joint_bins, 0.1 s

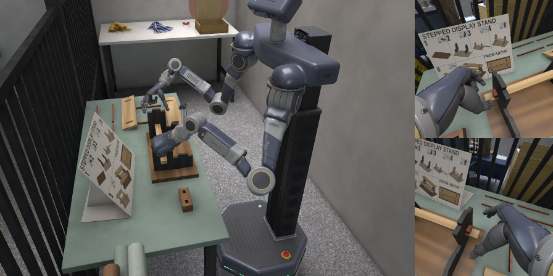R joints 49 29 -21 100 47 -94 1, 491 -292 151, 2 46 -89, 100 -3 0, 96, tips 15 -10 124, 24 103 125, 6 102 126, -10 40 66, -21 39 59. L joints 47 48 -75 108 41 -69 55, 501 60 154, -1 -47 -88, -100 3 0, 25, tips 15 -19 124, 15 -75 125, 7 -44 74, -10 -40 66, -21 -39 59. Torso joints 565. Base. Camera 592 1148 916, -20 -81 -55, -97 24 0

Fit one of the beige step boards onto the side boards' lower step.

134 127 128 128 125 126 118 219 127 140 130 128 122 130 128 121 128 129 129 126 128 128 127 128 128 128 128 128 128 128 67 128 128 128 128 128 128 128 128 128 128 128 128 128 128 128 128 128 128 128
